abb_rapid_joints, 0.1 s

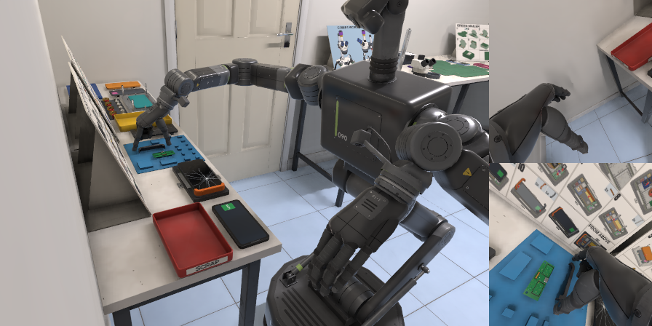R joints 67 80 -56 101 -111 58 -153, 529 -457 824, 0 -1 -100, 100 -6 1, 68, tips 15 -10 123, 15 103 125, 6 43 74, -10 40 66, -21 39 60. L joints 69 68 -32 127 68 -95 47, 453 301 939, 0 0 -100, -100 0 0, 96, tips 15 12 123, 21 -106 124, 4 -106 125, -13 -107 122, -28 -104 102. Torso joints 171. Base. Camera 815 553 1341, -47 -73 -49, -85 52 6
T_ROB_R: MoveAbsJ [67.1,80.0,-55.9,100.6,-111.3,58.1,-153.3], vmax, fine, tool0;
T_ROB_R: g_MoveTo 68.0;
T_ROB_R: Set_thumb [15.0,-9.8,123.5];
T_ROB_R: Set_index [15.1,103.1,124.6];
T_ROB_R: Set_middle [6.5,43.3,74.0];
T_ROB_R: Set_ring [-9.8,40.1,66.1];
T_ROB_R: Set_little [-21.5,39.0,59.5];
T_ROB_L: MoveAbsJ [68.5,67.8,-32.0,127.4,68.1,-95.4,46.5], vmax, fine, tool0;
T_ROB_L: g_MoveTo 96.0;
T_ROB_L: Set_thumb [15.0,12.0,123.1];
T_ROB_L: Set_index [21.1,-105.7,124.2];
T_ROB_L: Set_middle [4.0,-106.2,125.3];
T_ROB_L: Set_ring [-12.6,-106.9,121.5];
T_ROB_L: Set_little [-28.2,-104.4,102.2];
Set_torso [171.4];
Set_base [0.0,0.0,0.0];

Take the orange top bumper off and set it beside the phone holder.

T_ROB_R: MoveAbsJ [68.5,80.0,-54.9,101.0,-110.4,60.5,-153.8], vmax, fine, tool0;
T_ROB_R: g_MoveTo 68.2;
T_ROB_R: Set_thumb [15.0,-9.8,123.6];
T_ROB_R: Set_index [15.1,103.1,124.9];
T_ROB_R: Set_ring [-9.9,40.4,66.0];
T_ROB_R: Set_little [-21.3,39.1,59.5];
Set_base [0.0,-0.1,0.0];
